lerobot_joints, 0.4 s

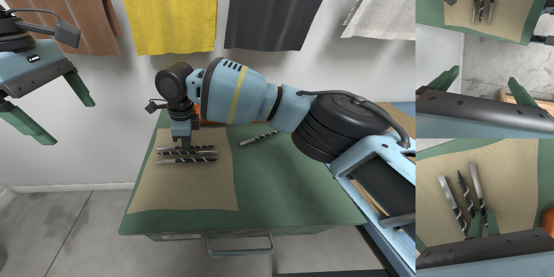R joints 128 -2 -85 70 90 -95 -21, 546 68 817, -1 0 -100, 100 4 -1, 12. L joints 153 54 -87 107 112 -108 -34, 470 278 985, 1 -1 -100, -100 0 -1, 110. Torso joints 250. Base. Head 0 45. Camera 242 0 1153, 71 0 -71, 0 -100 0
{"right_j1.pos": 128.1, "right_j2.pos": -1.6, "right_j3.pos": -85.4, "right_j4.pos": 69.8, "right_j5.pos": 90.5, "right_j6.pos": -95.1, "right_j7.pos": -20.6, "right_grip.pos": 11, "left_j1.pos": 152.6, "left_j2.pos": 54.2, "left_j3.pos": -86.7, "left_j4.pos": 106.8, "left_j5.pos": 112.1, "left_j6.pos": -107.8, "left_j7.pos": -33.7, "left_grip.pos": 100, "t1.pos": 250.5, "forward.pos": 0.0, "left.pos": 0.0, "turn_left.pos": 0.0, "pan.pos": -0.1, "tilt.pos": 45.0}

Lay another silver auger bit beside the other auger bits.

{"right_j1.pos": 127.9, "right_j2.pos": -1.1, "right_j3.pos": -85.3, "right_j4.pos": 72.0, "right_j5.pos": 90.4, "right_j6.pos": -95.2, "right_j7.pos": -18.9, "right_grip.pos": 0, "left_j1.pos": 152.7, "left_j2.pos": 54.2, "left_j3.pos": -86.7, "left_j4.pos": 106.8, "left_j5.pos": 112.1, "left_j6.pos": -107.8, "left_j7.pos": -33.7, "left_grip.pos": 100, "t1.pos": 250.5, "forward.pos": 0.0, "left.pos": 0.0, "turn_left.pos": 0.0, "pan.pos": -0.2, "tilt.pos": 44.9}
